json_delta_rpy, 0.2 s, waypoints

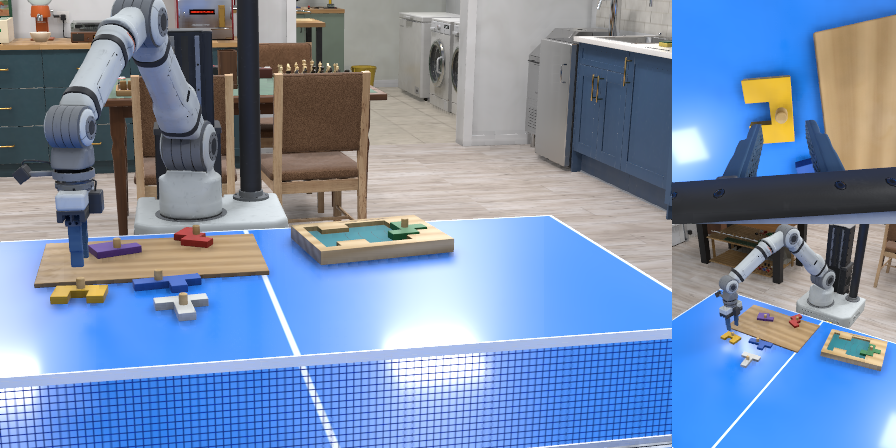R 638 -200 90, -1 1 -100, -100 7 1, 42. Camera 2318 -30 581, -95 16 -26, 16 99 0

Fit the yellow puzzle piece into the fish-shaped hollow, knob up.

{"arm": {"position": {"x": 2.4, "y": -1.0, "z": -24.8}}}
